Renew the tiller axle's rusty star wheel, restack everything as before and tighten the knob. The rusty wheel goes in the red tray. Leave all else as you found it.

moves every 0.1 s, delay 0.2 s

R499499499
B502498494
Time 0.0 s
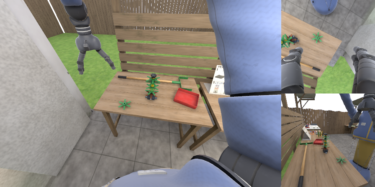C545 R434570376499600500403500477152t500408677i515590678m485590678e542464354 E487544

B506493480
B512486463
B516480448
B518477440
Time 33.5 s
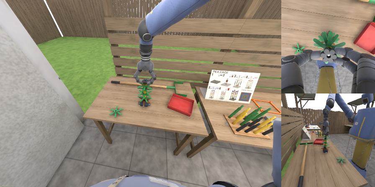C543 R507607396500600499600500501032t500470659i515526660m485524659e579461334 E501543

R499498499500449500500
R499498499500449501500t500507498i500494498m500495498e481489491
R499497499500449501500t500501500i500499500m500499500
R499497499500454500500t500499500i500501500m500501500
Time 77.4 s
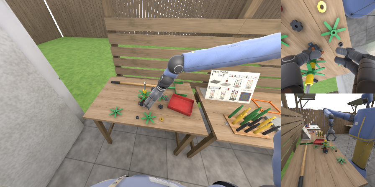C543 R516635370469594511439489421037t500470659i515529660m485529660e642522338 E501543

R489472533t500501500i500499500m500499500
R488481531499499500500t500502499i500498499m500498499
R487489528499499500500t500499500i500501500m500500501
R487499525500499501500t500500501i500500501e485502511
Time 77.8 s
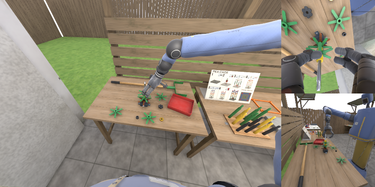C543 R513622383468594509441488420033t500471658i515527659m485528660e639514338 E501543

R488507521501499501500t500499501e487505511
R490512513
R494514506t500504500i500496500m500495500
R496512502t500505500i500495500
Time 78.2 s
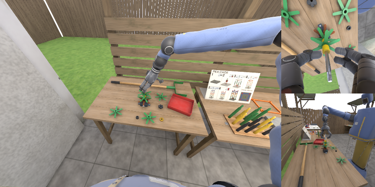C543 R508622394467594507443486419034t500471659i515527660m485528660e632513343 E501543

R497507500t500505500i500495500m500494500
R498503499500500500500t500503500i500495500m500494500
Rt500502500i500495500m500495500
Rt500502500i500495500m500494500
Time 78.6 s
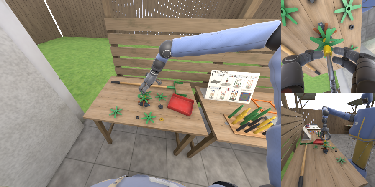C543 R506627396467594508443487419024t500476659i515523660m485522660e630516345 E501543

Rt500503500i500495500m500494500
Rt500504500i500495500m500494500
Rt500499500i500495500m500494500
Ri500499500m500494500
